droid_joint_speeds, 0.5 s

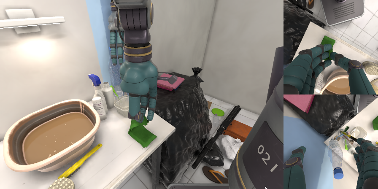R joints 35 33 -7 88 -16 47 -121, 567 -687 281, 0 0 -100, 0 100 0, 202, tips 0 -119 232, 37 116 235, 0 116 235, -37 116 235. L joints -22 67 24 107 -67 43 -8, 452 -254 160, 1 0 -100, 27 96 0, 1, tips 0 11 230, 37 -8 232, 0 -19 236, -37 -8 232. Torso joints 193. Camera 425 146 519, 4 -84 -54, -100 -2 -4

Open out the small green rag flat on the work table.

[0.00, 0.00, 0.00, 0.00, 0.00, 0.00, 0.00, 0.00, 0.000, 0.000, 0.000, 0.000, 0.000, 0.000, 0.000, 0.000, 0.000, 0.000, 0.000, 0.000, 0.04, -0.20, -0.04, 0.01, 0.23, 0.03, 0.41, 1.00, 0.000, 0.000, 0.000, 0.000, 0.000, 0.000, 0.000, 0.000, 0.000, 0.000, 0.000, 0.000, 0.000]
